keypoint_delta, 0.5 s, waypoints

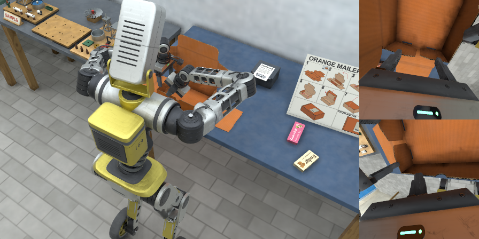R -66 1196 1216, -43 86 28, 72 51 -47, 0. L -86 1200 1328, 1 100 2, -55 2 -84, 87. Base. Camera 1285, -1 75 66, 100 1 0

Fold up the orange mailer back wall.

R502511503502501499502501499 L502511502512498520480503472 B500500500
